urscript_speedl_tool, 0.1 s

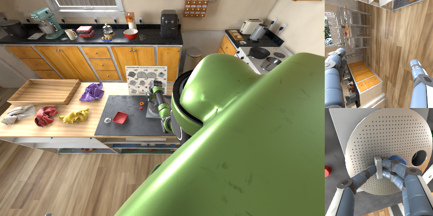R -70 827 617, 21 98 -1, 98 -21 -5, 7, tips 0 -12 145, 12 13 146, -12 12 146. L -544 656 -180, -82 57 9, 57 82 -6, 126, tips 0 75 145, 12 -74 147, -12 -74 147. Base. Head -54 56. Camera 922, 0 83 56, 100 0 0

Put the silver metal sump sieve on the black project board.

speedl(in_tool([0.000, 0.017, -0.111, 0.00, 0.00, 0.00]), a=5) # right
rq_move(255) # right
set_thumb([0.000, 0.000, 0.000]) # right
set_index([0.000, 0.000, 0.000]) # right
set_middle([0.000, 0.000, 0.000]) # right
speedl(in_tool([0.000, 0.000, 0.000, 0.00, 0.00, 0.00]), a=5) # left
rq_move(0) # left
set_thumb([0.000, 0.000, 0.000]) # left
set_index([0.000, 0.000, 0.000]) # left
set_middle([0.000, 0.000, 0.000]) # left
set_base([0.000, 0.000, 0.00])
set_head([0.00, 0.00])
